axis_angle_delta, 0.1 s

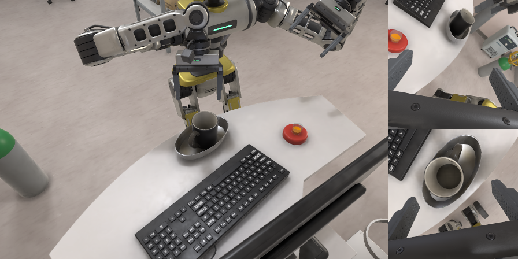R 387 -224 1134, 29 -15 -95, -45 -89 0, 104. L 382 142 1200, 16 -85 -50, -84 -38 38, 110. Camera 911 -448 1643, -61 24 -76, 41 91 -4

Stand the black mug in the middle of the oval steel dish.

right position: -1.2 0.0 0.5; rotation: 0.08 0.94 -0.33 0.2
left position: 0.0 0.0 0.0
